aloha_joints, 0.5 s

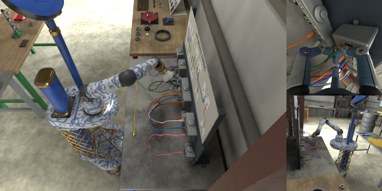R joints 14 54 62 96 79 -73 -42, 661 139 203, 64 -33 -69, 32 -70 63, 8, tips 0 -14 133, 8 4 127, -8 10 134. Torso joints 573. Base. Camera 475 -745 1305, -4 59 -81, 100 3 -3
[0.237, 0.938, 1.082, 1.670, 1.377, -1.279, -0.726, 0.06, 0.000, -0.014, 0.133, 0.008, 0.004, 0.127, -0.008, 0.010, 0.134, 0.573, 0.000, 0.000, 0.000]

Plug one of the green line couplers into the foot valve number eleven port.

[0.244, 0.922, 1.076, 1.710, 1.315, -1.245, -0.694, 0.00, 0.000, -0.007, 0.129, 0.007, 0.003, 0.127, -0.001, 0.001, 0.128, 0.573, 0.000, 0.000, 0.000]
